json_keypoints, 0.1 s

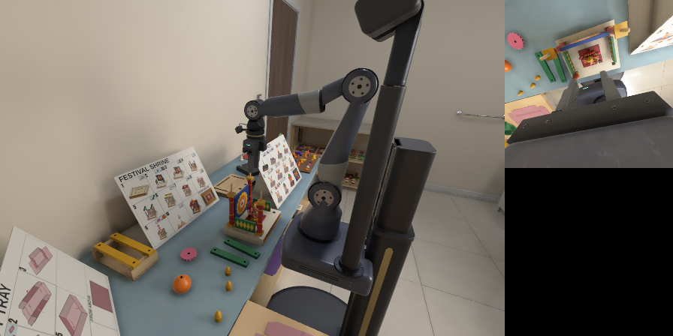R 340 17 274, 1 1 -100, 0 -100 -1, 42. Base. Camera -4 801 632, 37 -84 -39, -91 -42 3
{"arm": {"points": [338.8, 16.3, 393.5, 339.8, 48.0, 273.7, 339.7, -13.8, 273.3]}, "base": [0.0, 0.0, 0.000]}

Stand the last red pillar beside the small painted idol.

{"arm": {"points": [371.7, -26.3, 403.3, 372.8, 4.5, 283.3, 372.5, -57.4, 283.4]}, "base": [-0.1, -0.1, 0.000]}
